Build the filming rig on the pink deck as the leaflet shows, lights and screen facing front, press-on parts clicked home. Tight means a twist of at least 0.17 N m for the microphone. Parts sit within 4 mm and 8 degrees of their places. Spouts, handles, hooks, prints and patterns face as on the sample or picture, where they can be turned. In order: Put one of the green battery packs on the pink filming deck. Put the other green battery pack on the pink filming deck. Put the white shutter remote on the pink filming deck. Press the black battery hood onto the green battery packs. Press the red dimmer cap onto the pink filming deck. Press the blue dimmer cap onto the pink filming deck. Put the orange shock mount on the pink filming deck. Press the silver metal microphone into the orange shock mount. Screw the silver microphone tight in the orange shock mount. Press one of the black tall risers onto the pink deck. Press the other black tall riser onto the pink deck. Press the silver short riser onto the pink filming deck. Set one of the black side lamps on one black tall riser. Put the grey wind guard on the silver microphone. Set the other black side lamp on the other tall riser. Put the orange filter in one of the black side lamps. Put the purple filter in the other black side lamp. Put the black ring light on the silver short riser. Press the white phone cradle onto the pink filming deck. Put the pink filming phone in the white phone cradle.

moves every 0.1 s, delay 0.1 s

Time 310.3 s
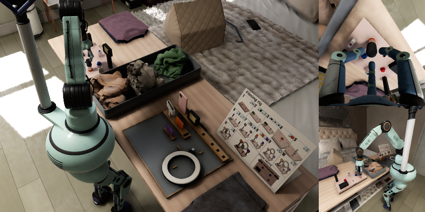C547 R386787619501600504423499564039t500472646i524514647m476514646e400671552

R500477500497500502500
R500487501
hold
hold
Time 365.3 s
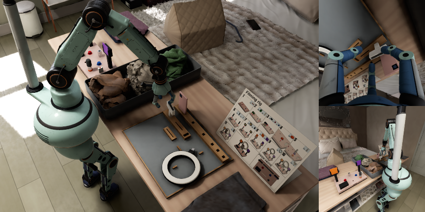C547 R504781513507600503562493578052t500466647i529516646m470517646e437660522

R525517455500498498500
R525517455500497498500
R526517454500497499500
R526517454500498499500
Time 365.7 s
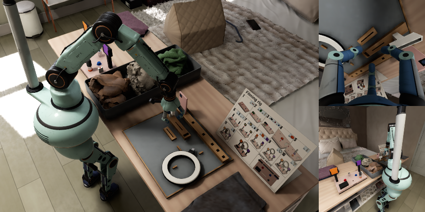C547 R515789493509600504559491580052t500466647i529516646m470517646e447669511

R525517454500498498500
R525516455500497498500
R525517456500497498500
R524520458500498498500
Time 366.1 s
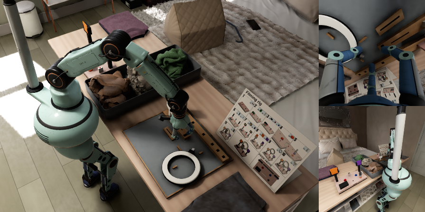C547 R526796473510599506556490582052t500466647i529516646m470517646e456682499

R521522464500498499500
R515522478
R508520490
R503512498499500499500
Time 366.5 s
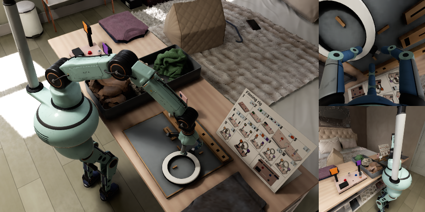C547 R535805458510599507553489584052t500466647i529516646m470517646e462699489

hold
hold
hold
hold
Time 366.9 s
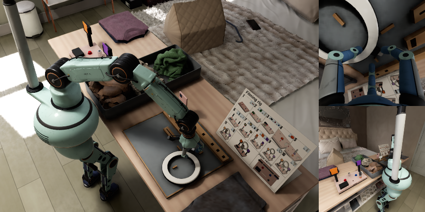C547 R535808457511599506553489584052t500466647i529516646m470517646e463701488

R500508500
R500515501500499500500
R500519501
R500518501
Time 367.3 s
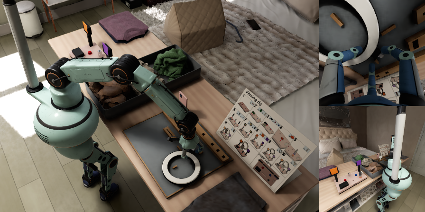C547 R535812458511599506552489585052t500466647i529516646m470517646e464704488

R501511500
hold
hold
hold
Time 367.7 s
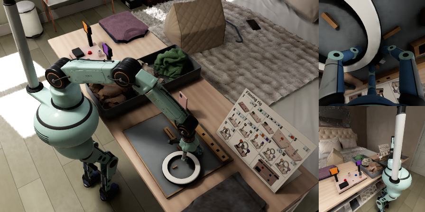C547 R536816458511599506552489585052t500466647i529516646m470517646e465706488

Rt500505500i496498501m504498501
hold
Rt500505500i496498500m504498500
Rt500505500i495497500m505497500
Rt500505500i495497500m505497500
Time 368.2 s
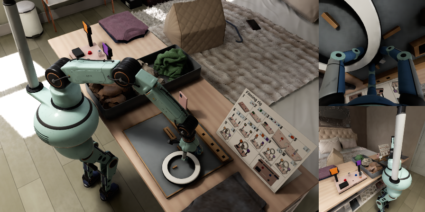C547 R536816458511599506552489585044t500471647i526515647m473515647e464706488

Rt500505500m505497500
Rt500499500i495497500m505497500
Ri499499500m505497500
Rt500507498i492495497m507496497
Rt500518493i480489489m519489489
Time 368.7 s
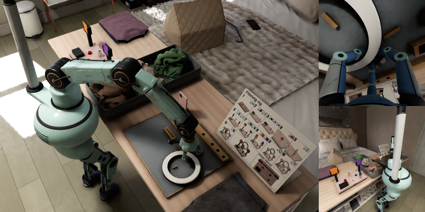C547 R536816458511599506552489585034t500473647i521512647m479512647e464706488

Rt500527487i469483480m529483480
Rt500521490i475486484m524486485
R499494501t500519492i477487487m522487487
R498484502
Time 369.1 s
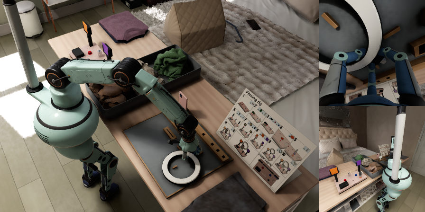C547 R536816458511599506552489585029t500476646i519511646m481511646e464706488

R494473508500499501500
R487463517500498502500
R481459525500496504500t500522489i475486485m525487485
R477461531500495505500t500525487i472484482m528485482
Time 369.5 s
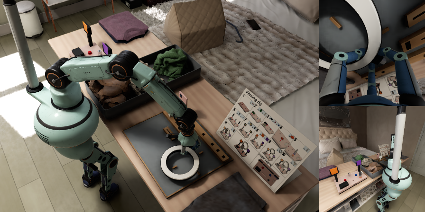C547 R533805462510599506551489585029t500476647i519511646m481511646e461696491

R475465535500495505500t500527485i469483478m530484479
R473468536499494505500i469483479
R472470537499494506500
R472471539499493506500t500526486m530483480
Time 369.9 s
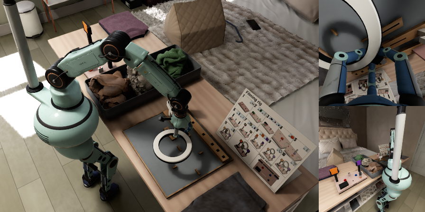C547 R522790476504600506545493589029t500476646i519511646m481511645e454679501

R471473540499492505500
R470474541498491505500
R469476541497491505500
R469477541497490504500
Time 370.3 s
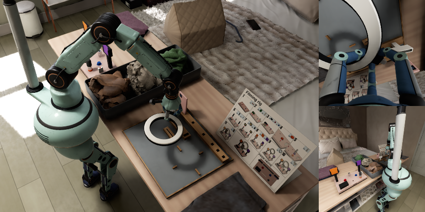C547 R509778493496600504535497594029t500477646i519511646m481511645e444666512

R469478542497489504500
R469479543497489504500
R469481542497488503500
R468481543496486503500
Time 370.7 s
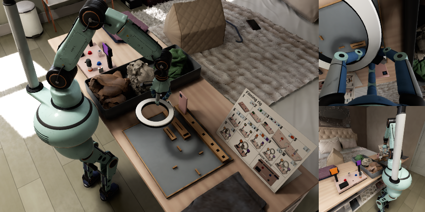C547 R496769511491600499520503598029t500477646i519511646m481511645e432656523

R467482544496485502500
R467484544495484502500
R467485544495483501500
R468486543495482501500
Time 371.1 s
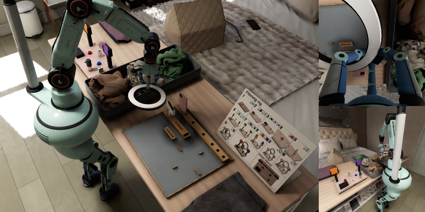C547 R482761529490599490498510599029t500477646i519511646m481511645e417649531

R467487544495481500500i469484479m530484481
R466488544495480500500
R467489544495479499500
R468490543494478498500
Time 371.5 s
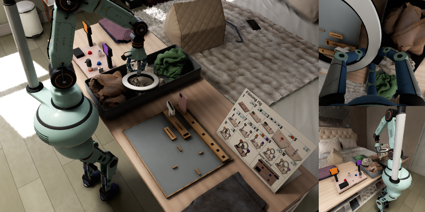C547 R467756548495598480470518594029t500477646i519511646m481511646e404646535

R468492542494478498500
R469493541495479498500
R469495540495479497500
R469496539494478496500
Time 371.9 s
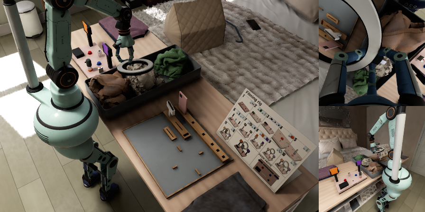C547 R454752566507596472443527577029t500477646i519511646m481511646e396644536

R470497539494478495500
R470497539494479494500
R470499538495480493500
R470500538495480492500
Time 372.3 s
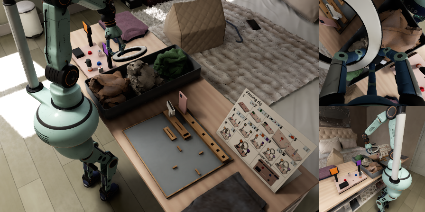C547 R441751583524592468424538552029t500477646i519511646m481511646e393644539

R470502538495480491500
R470503537495481489500
R470504536496481488500
R471506535496482487500
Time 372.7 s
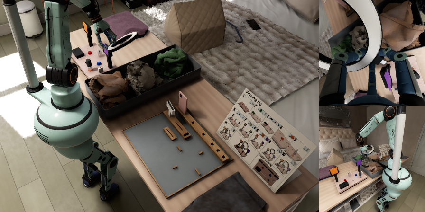C547 R429751600546584471419553525029t500477646i519511646m481511646e390647549

R472507535497483486500
R472509534498483485500
R474510532500484484500
R475512531501484484500
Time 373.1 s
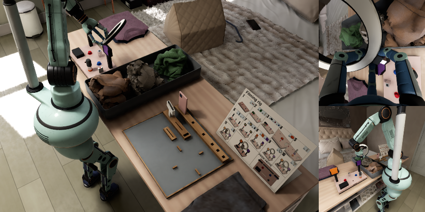C547 R417754615569571482428570501029t500477646i519511646m481511646e383652562

R476513529501485484500
R477515528502485483500
R478516527504485483500
R479518525505484484500
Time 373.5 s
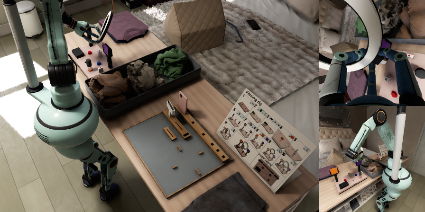C547 R407759629586551501449585488029t500477646i519511646m481512646e372660576

R481520523506484484500
R482523522507483485500
R483526521508483486500
R485530520508482488500
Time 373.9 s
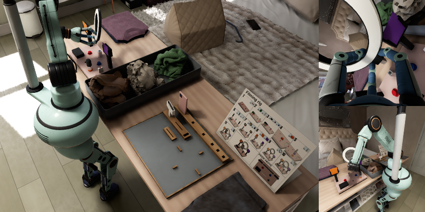C547 R398767641592529526474596487029t500477646i519512646m481512646e361673588

R487537518508482490500
R490544514508484493500
R493542509506488496500
R497534504503493498500
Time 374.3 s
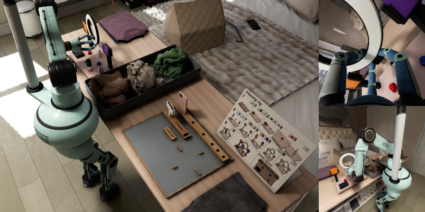C547 R392782649585511551491599494029t500477646i519512646m481512646e353692599

R501521501
hold
R501501499
hold
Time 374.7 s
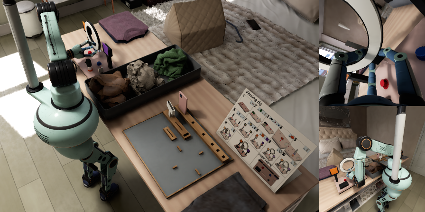C547 R391792651582507556494600496029t500478646i519512646m481512646e351703603

hold
R500500500t500526486i469484480m531484480
hold
hold
Rt500525486i469483479m530484481
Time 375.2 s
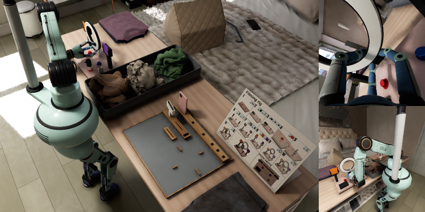C547 R391792651582508556493600496029t500478645i519513646m481512646e351702603

R501500501
R503500502
R504500503
R505499504499499500500
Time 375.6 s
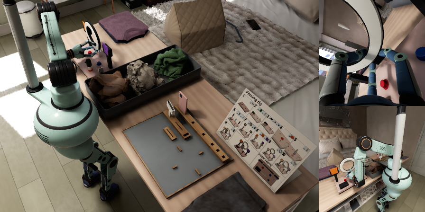C547 R392792651582508556493600496029t500479645i519513646m481513646e352702603

R504499504
R504500503
R504500503
R505500504500500499500
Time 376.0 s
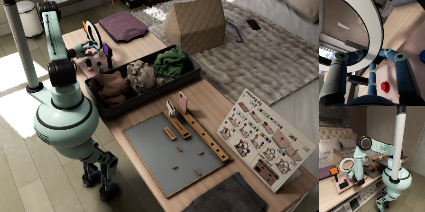C547 R394792653582508557493600495029t500479645i519513646m481513646e354702604

R505500504
R504500503499500500500
R504500503499500500500
R503502502
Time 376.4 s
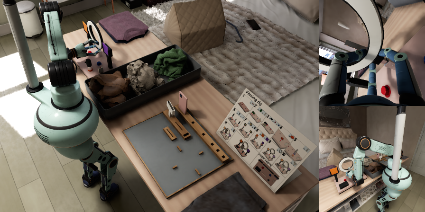C547 R396792654582508557494600495029t500479645i519513646m481513646e356702605

R501504501
R500505500
R500506500t500524487m531484480
R501506500
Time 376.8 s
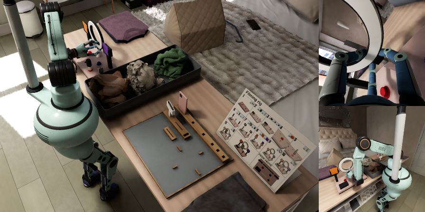C547 R396794655582508557494600494029t500479645i519513646m481513646e356704605

R501505500
R500506500
R500506500
R500505500
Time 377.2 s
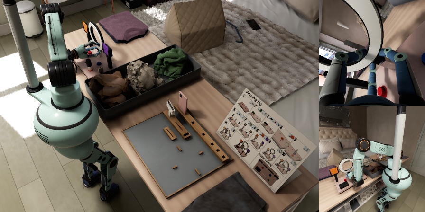C547 R396797655582508557494600494029t500478645i519513646m481513646e356707606

R500500500
Ri467483478
hold
Ri468484479
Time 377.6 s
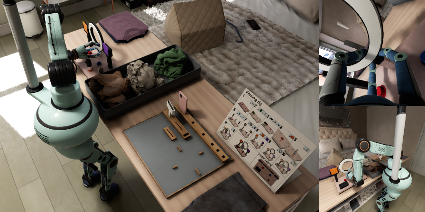C547 R396797655582508557494600494029t500478645i519513646m481513646e356707606

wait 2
Rt500523488i469484480m530485481
Rt500512495i484492492m516492493
Rt500499500i500500501m500500501
Rt500498500i502501500m498501500
Rt500496500i503502500m497502500
R501500501t500495500i505503499m495503499
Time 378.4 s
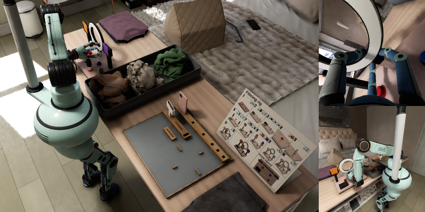C547 R396797655582508557494600494033t500476646i521513647m480514647e356707606

Rt500494500i506502499m494502499
Rt500497501i505501500m496501500
Ri502500500
R495499496t500500501
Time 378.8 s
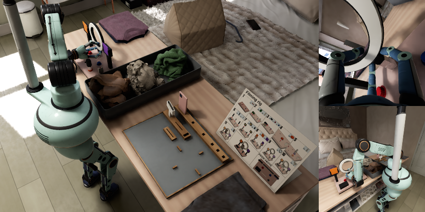C547 R396797655582508557494600494044t500470646i526516646m474516646e356707606

R487498490500501500500m500499500
R480494482501505502500
R477489476501511505500
R482486475502516508500
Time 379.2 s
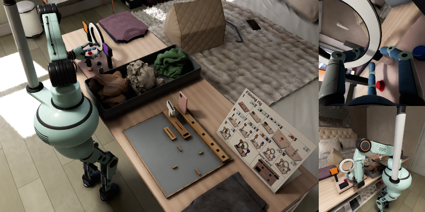C547 R392796650584509554493600495045t500470647i527516646m474515646e351705604

R490484476502519511500
R497484479502520512500
R501484481503519512500
R504484482503519512500
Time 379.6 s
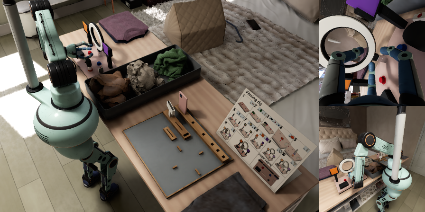C547 R387789640592520532478598502045t500470647i527516646m474515646e347695598

R506483482503520512500
R508483483503520513500
R509484483503519513500
R511484483503519513500
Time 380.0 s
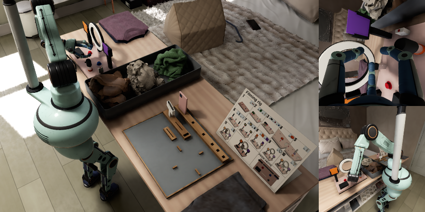C547 R389783631593537507462591515044t500470647i527516646m474515646e353683593

R512484482503519512500
R513484482504519512500
R514484482504519512500
R516484482504519512500
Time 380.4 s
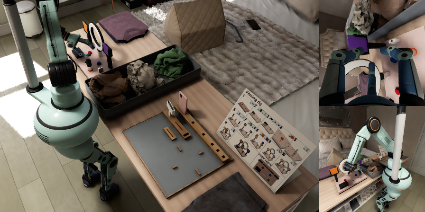C547 R394776622583554485452582532044t500470647i527516646m474515646e363672587

R517485481505519511500
R518485481505519511500
R519484480505519511500
R520485480506519510500
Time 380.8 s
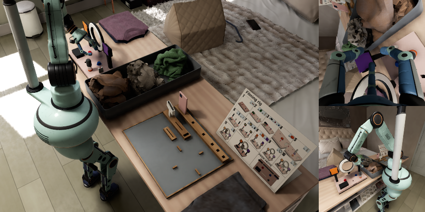C547 R401770614565569468451570551044t500470647i527516646m474515646e375662579

R520485480506520509500
R521486480506520508500
R522486479506520508500
R523487479507520507500
